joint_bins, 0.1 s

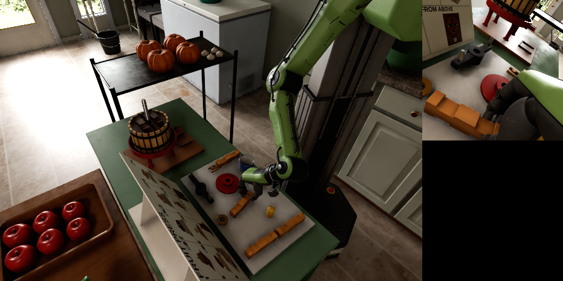R joints -10 27 76 -93 142, 237 -463 37, 6 -8 -99, -79 -62 1, 16, tips 15 30 124, 24 61 125, 6 62 125, -10 40 62. Torso joints 878. Base. Camera 721 -654 771, -73 10 -68, 15 99 -2

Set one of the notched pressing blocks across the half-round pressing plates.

128 128 128 128 128 4 128 128 128 128 128 128 128 128 128 128 128 127 128 128 128 128
